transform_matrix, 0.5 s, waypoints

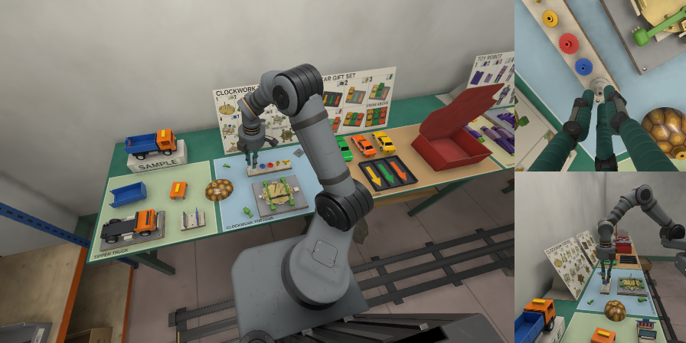R 545 44 70, 0 0 -100, -98 -18 0, 18. Base. Head -13 54. Camera 11 152 767, 57 -14 -81, -23 -97 0
matrix: 0.179 -0.984 0.001 0.545 -0.984 -0.179 -0.003 0.044 0.003 0.000 -1.000 0.070; gripper: 0.018
base: 0.000 0.000 0.000
head: -0.235 0.950

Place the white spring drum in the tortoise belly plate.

matrix: 0.179 -0.984 0.002 0.546 -0.984 -0.179 -0.002 0.044 0.002 -0.002 -1.000 0.046
